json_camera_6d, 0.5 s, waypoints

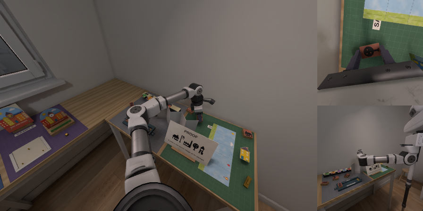R 287 77 737, 33 76 56, -21 64 -74, 55. Base. Camera 589, 0 -76 -65
{"arm": {"position": [0.287, 0.077, 0.737], "rotation": [0.918, -0.129, -0.376, -0.215, 0.636, -0.741], "gripper": 0.055}, "base": [0.000, 0.000, 0.000]}

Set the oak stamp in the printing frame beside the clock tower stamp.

{"arm": {"position": [0.250, -0.010, 0.663], "rotation": [0.931, 0.010, -0.365, -0.254, 0.737, -0.627], "gripper": 0.045}, "base": [0.000, 0.000, 0.000]}
